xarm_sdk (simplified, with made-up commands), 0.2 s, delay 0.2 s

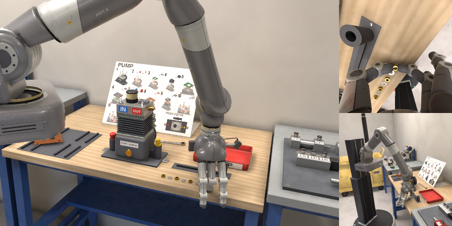R 587 -71 785, 0 0 -100, -32 -95 0, 8, tips 0 -17 157, 30 94 176, 0 14 160, -30 96 176. Base. Camera 46 -879 1354, 42 85 -33, 90 -43 4
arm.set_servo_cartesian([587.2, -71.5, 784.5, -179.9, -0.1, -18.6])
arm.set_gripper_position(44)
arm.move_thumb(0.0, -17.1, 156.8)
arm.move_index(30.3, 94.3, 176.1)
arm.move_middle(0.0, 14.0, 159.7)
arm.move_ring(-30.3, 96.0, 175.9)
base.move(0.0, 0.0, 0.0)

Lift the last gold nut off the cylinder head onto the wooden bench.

arm.set_servo_cartesian([587.2, -71.5, 784.6, -179.9, 0.0, -18.6])
arm.set_gripper_position(79)
arm.move_thumb(0.0, -20.7, 156.9)
arm.move_index(30.3, 95.2, 176.0)
arm.move_middle(0.0, 16.0, 159.7)
arm.move_ring(-30.3, 97.6, 175.9)
base.move(-0.1, 0.0, 0.0)
